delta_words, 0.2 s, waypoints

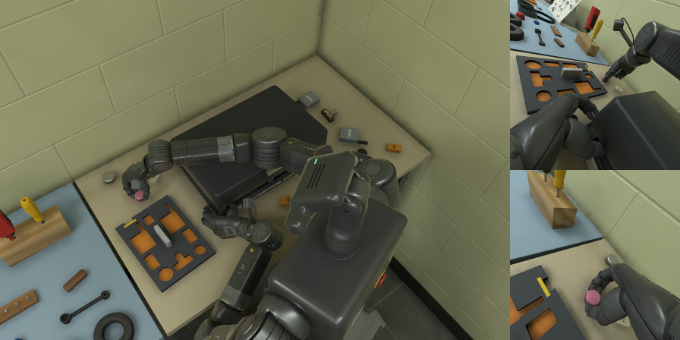R -359 1246 768, 1 98 -17, -91 8 41, 22, tips 14 27 124, 24 64 126, 6 65 125, -10 43 56, -22 42 51. L -107 1224 713, -20 46 86, 94 -16 30, 48, tips 16 -16 124, 24 -78 125, 6 -79 125, -10 -40 66, -21 -39 59. Base. Camera 1268, 0 82 57, 100 0 0

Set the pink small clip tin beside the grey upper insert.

R right 0 close 15t503517495i499491497m500493497r500500500l500500500 L right 0 tipaway 0 close 1t503499500i500500500m500500500r500500500l500500499 B500500500
